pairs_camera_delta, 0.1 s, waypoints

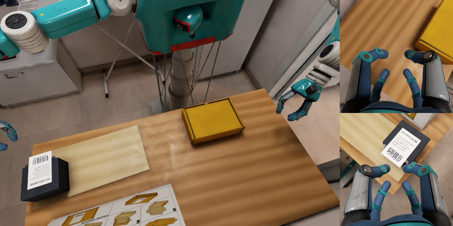R -526 94 577, 53 68 50, -84 48 24, 36, tips 0 -24 123, 24 0 123, 0 25 123, -25 0 123. L 407 0 625, -41 78 47, -90 -28 -33, 44, tips 0 29 123, 28 0 123, 0 -29 123, -28 0 123. Base. Camera 708, -1 -49 -87

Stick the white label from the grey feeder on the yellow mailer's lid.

R: position x=+25 y=+32 z=+36 rotation rx=+0.1 ry=-0.4 rz=-0.2 thumb thumb_x=+0 thumb_y=-1 thumb_z=+0 index index_x=+0 index_y=+0 index_z=+0 middle middle_x=+0 middle_y=+0 middle_z=+0 ring ring_x=+0 ring_y=+0 ring_z=+0 | L: position x=-1 y=+0 z=+0 rotation rx=+0.0 ry=+0.2 rz=+0.1 grip=+1 thumb thumb_x=+0 thumb_y=+0 thumb_z=+0 index index_x=+0 index_y=+0 index_z=+0 middle middle_x=+0 middle_y=+0 middle_z=+0 ring ring_x=+0 ring_y=+0 ring_z=+0 | base forward=-1 left=+0 turn_left=+0.0
